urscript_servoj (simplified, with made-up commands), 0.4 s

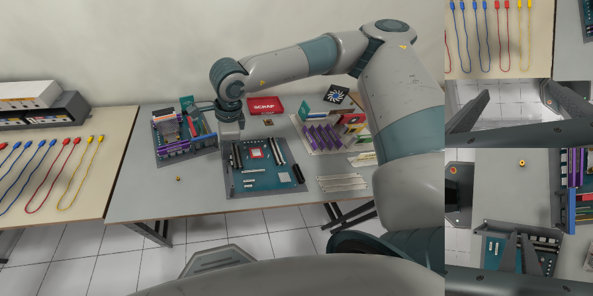R joints 97 31 -95 128 -86 84 12, 446 -91 114, 0 1 -100, 100 -10 -1, 10. L joints -2 117 14 114 -61 89 -151, 426 492 306, 0 0 -100, 3 -100 0, 128. Torso joints 622. Base. Head -12 52. Camera 128 -13 561, 60 -13 -79, -20 -98 0
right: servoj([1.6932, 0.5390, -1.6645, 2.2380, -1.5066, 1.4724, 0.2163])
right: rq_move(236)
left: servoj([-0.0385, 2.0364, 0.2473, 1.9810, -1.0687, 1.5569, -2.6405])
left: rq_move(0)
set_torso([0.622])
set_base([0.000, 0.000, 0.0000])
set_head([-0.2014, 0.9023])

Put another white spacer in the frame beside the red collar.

right: servoj([1.6439, 0.7539, -1.7213, 2.2198, -1.5873, 1.4565, -0.0120])
right: rq_move(255)
left: servoj([-0.0375, 2.0416, 0.2509, 1.9727, -1.0624, 1.5630, -2.6458])
set_torso([0.618])
set_base([0.000, 0.000, 0.0001])
